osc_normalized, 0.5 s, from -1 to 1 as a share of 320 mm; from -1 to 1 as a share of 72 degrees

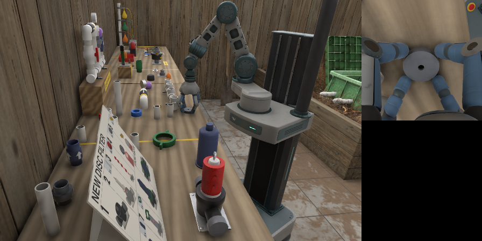R 181 -344 21, 0 0 -100, 5 100 0, 58, tips 0 -39 158, 39 0 157, 0 38 157, -39 0 157. Base. Camera 990 677 558, -54 -73 -43, -81 58 4

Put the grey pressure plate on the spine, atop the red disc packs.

[0.001, -0.001, -0.003, 0.000, 0.000, 0.000, 0.53, 0.000, 0.028, -0.008, -0.033, 0.000, -0.008, 0.000, -0.036, -0.011, 0.037, 0.000, -0.008, 0.000, 0.000, 0.000]
